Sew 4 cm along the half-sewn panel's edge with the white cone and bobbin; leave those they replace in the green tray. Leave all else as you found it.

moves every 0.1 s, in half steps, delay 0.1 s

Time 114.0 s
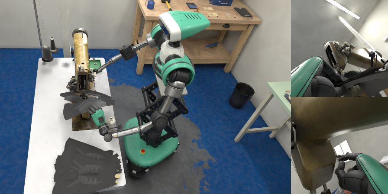C545 R438782520513512402420443482000t533578594i529610621m506540564r490538559l478537554e511767622 L468798508439517578511599487000t515463626i522448626m503450626r488453622l473451610e571788489

R500498500
L497500502
L487500506
L479498511
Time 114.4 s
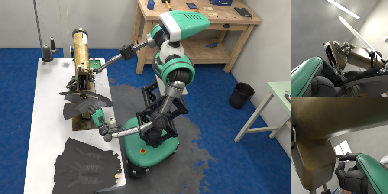C545 R438781520513512402420443482000t533578594i529611621m506540564r490538559l478537554e511767622 L468798508439517578511599487000t515463626i522448626m503450626r488453622l473451610e571788489

Ri500504498 L474498511
L473498510
Ri500503499 L474500507
L473500503
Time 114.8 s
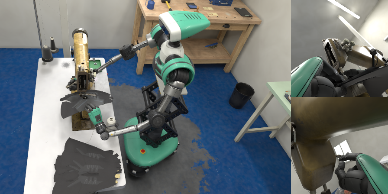C545 R438781520513512402420443482000t533578594i528611621m506540564r490538559l478537554e511767622 L463797510439517578511599487000t515463626i522448626m503450626r488453622l473451610e566788490

Ri501503499 L473500498
Ri501504498 L472500494
L472502494
L471500495
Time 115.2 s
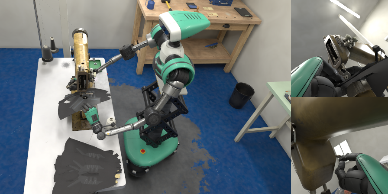C545 R438781520513512402420443482000t533578594i528610621m506540564r490538559l478537554e511767622 L457798510439517578511599487000t515463626i522448626m503450626r488453622l473451610e559785491

Ri501504498 L472500494
L475500494
Ri502503498 L478500495
L482500495
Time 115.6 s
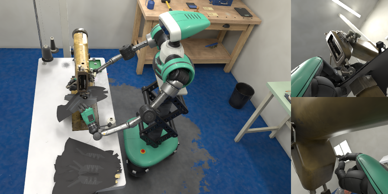C545 R438781520513512402420443482000t533578594i528610621m506540564r490538559l478537554e511767622 L452798509439517578511599487000t515463626i522448626m503450626r488453622l473451610e551781492

hold
Ri501503499 L497500499
Ri501504499
L500500500
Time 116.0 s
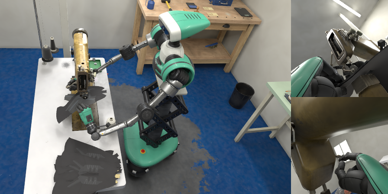C545 R438782520513512402420443482000t533578594i529609621m506540564r490538559l478537554e511767622 L450798508439517578511599487000t515463626i522448626m503451626r488453622l473451610e547779493

hold
hold
hold
hold
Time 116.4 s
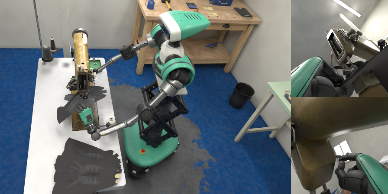C545 R438781520513512402420443482000t533578594i528610621m506540564r490538559l478537554e511767622 L450798508439517578511599487000t515463626i522448626m503451626r488453622l473451610e547779493

Ri502504499
hold
hold
Ri502505498
R504500502499498498500
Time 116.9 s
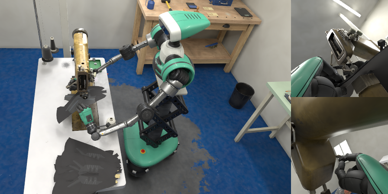C545 R438782520513512402420443482000t533578594i529610622m506540564r490538559l478537554e511767622 L450798508439517578511599487000t515463626i522448626m503451626r488453622l473451610e547779493

R516508507500492493500i502504498
R526514512503488486500
R534512516505484482500
R535506518504486481500i502504497
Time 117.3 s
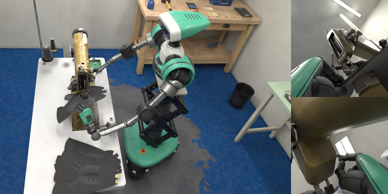C545 R442784522520512403417449477000t533578594i529611622m506540564r490538559l478537554e511767625 L450798508439517578511599487000t515463626i522448626m503451626r488453622l473451610e547779493

R532504520505492485500
R526508526504498491500i502504497
R512510535503502493500i501502498
R504512540502506496500
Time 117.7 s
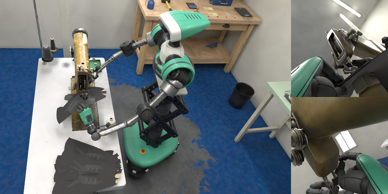C545 R448785526526512404414458472000t533578594i530611620m506540564r490538559l478537554e511768636 L450798508439517578511599487000t515463626i522448626m503451626r488453622l473451610e547779493

R505510542505512497500i500501500
R519508538510516494500i499498502
R538500530514522489500i498497502
R553494524518528487500
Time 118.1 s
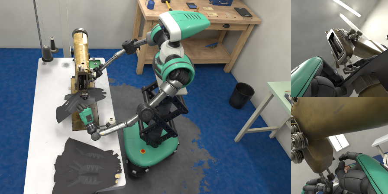C545 R450787534517517403410463478000t533578594i530612620m506540564r490538559l478537554e514771647 L450798508439517578511599487000t515463626i522448626m503451626r488453622l473451610e547779493

R560494521521530484500
R557492523521530484500 L500500500
R542490530524528485500
R527486532524528485500e550530509
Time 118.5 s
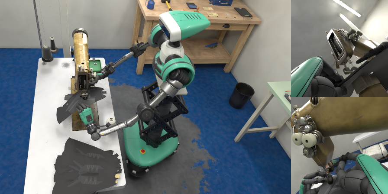C545 R461786539500530404403476493000t533578594i529610621m506540564r490538559l478537554e530783656 L450798508439517578511599487000t515463626i522448626m503451626r488453622l473451610e547778493

R517482534525526484500e528514506
R512482538525526484500e515508502
R509484537525526484500e505504497
R511484536525528484500e495500492
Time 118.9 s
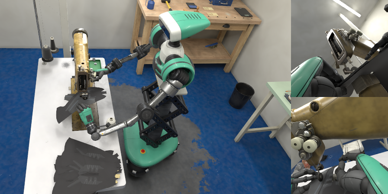C545 R465784547487547413401487508000t533578594i528610621m506540564r490538559l478537554e538788658 L450798508439517578511599487000t515463626i522448626m503451626r488453622l473451610e547778493

R510482534525526484500
R510482534527526483500
R507484533526526481500
R506486529524524485500
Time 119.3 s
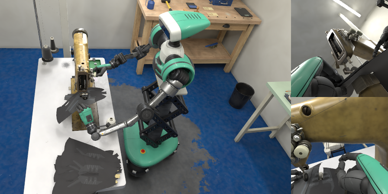C545 R467781555479563426403497525000t533578594i528610621m506540564r490538559l478537554e536787656 L450798508439517578511599487000t515463626i522448626m503451626r488453622l473451610e547778493

R503492517514514491500
R500496504
hold
hold
